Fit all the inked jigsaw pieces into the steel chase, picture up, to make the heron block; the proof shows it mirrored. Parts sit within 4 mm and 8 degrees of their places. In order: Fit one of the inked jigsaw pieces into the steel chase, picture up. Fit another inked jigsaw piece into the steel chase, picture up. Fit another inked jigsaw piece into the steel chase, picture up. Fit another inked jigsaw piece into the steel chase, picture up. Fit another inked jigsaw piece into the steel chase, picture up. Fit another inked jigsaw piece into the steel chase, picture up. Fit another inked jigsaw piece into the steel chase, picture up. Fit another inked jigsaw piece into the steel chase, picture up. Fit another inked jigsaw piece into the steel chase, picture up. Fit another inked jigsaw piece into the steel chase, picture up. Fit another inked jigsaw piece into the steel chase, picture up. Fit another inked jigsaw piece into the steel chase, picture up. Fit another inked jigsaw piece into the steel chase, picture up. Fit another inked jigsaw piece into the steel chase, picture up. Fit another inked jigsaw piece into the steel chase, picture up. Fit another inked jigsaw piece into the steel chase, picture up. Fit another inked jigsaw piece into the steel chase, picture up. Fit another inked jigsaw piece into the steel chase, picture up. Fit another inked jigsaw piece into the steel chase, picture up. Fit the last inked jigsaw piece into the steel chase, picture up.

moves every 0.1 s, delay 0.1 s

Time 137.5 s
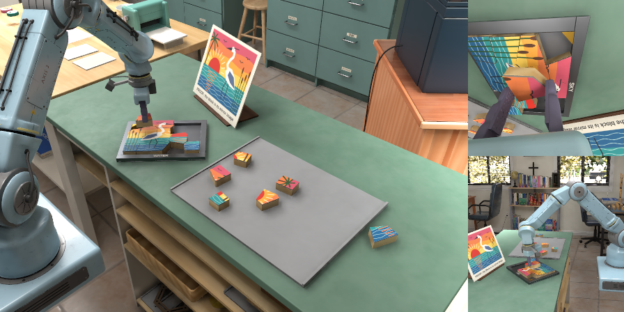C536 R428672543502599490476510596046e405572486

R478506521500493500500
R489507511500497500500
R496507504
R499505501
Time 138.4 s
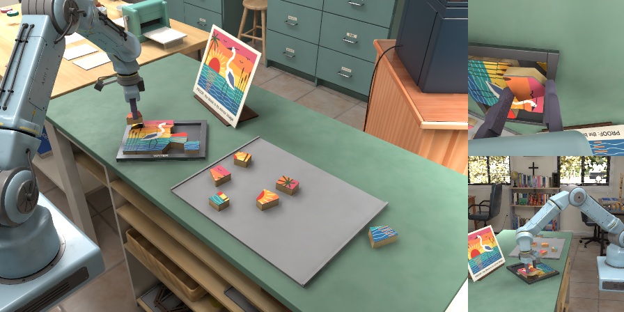C536 R422676549502600490470510595046e402576490

R500503500499500499500
R500506499
R500510499
R501511499
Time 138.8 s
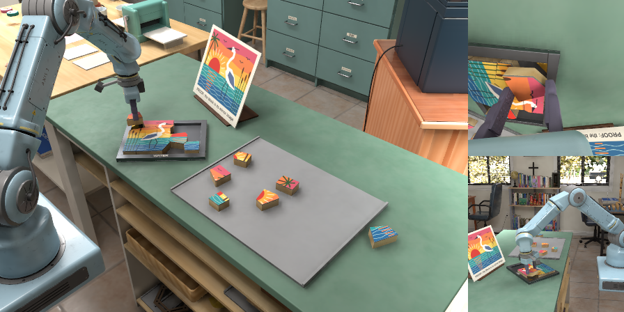C536 R422678549503599490470511595046e402578491

R502508498
R504504497
R503503498
R501504500
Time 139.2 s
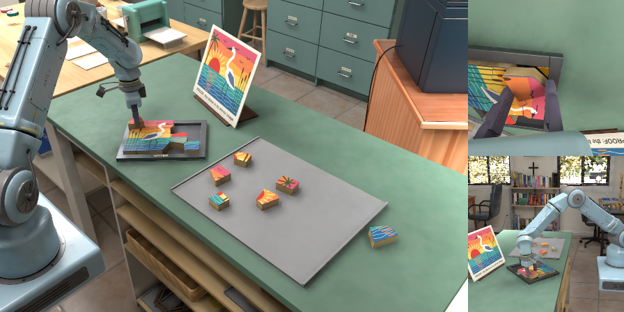C536 R423681548503599490470511595046e403578492

R500506500
R500507500
R499506500
R499504500
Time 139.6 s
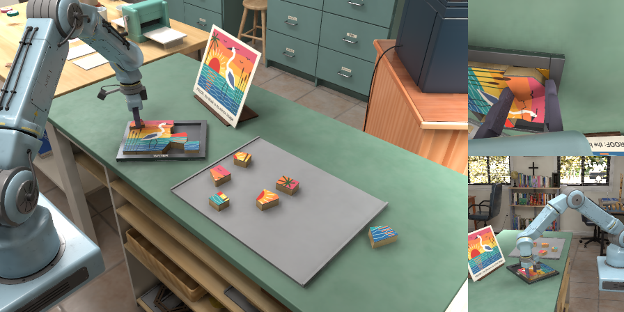C536 R423683548503599489470511595046e403580493

hold
hold
R501500501
hold
hold
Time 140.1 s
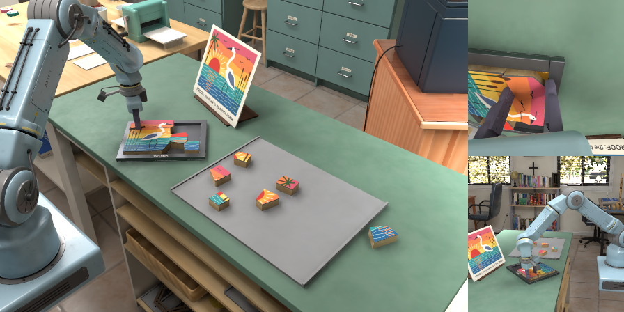C536 R423684548503599489470511595046e403580493

R500500500501500500510
R500500500501500500505
hold
hold
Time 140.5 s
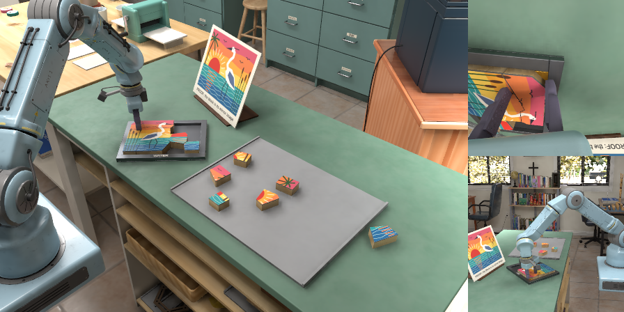C536 R423684548503599490470510595051e403580493

R500499500
R500497500
R500495501
R500491501
R500487500500501500503
